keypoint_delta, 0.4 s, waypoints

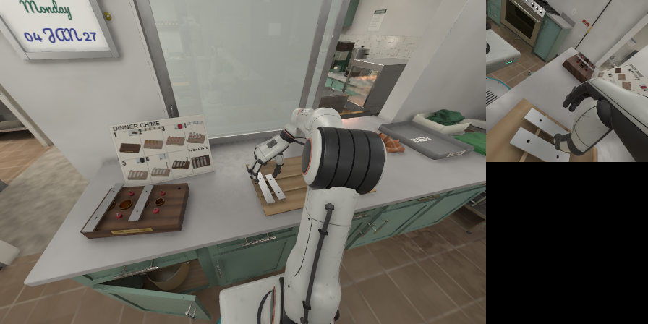R 105 530 539, -3 100 -1, -96 -3 -27, 70, tips 21 21 176, 34 112 178, 9 112 178, -14 57 94, -30 56 85. Base. Camera 1563, 0 64 77, 100 0 0

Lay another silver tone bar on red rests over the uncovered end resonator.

R566535525504498500504500498t500500500i500500500r500500500l500500500
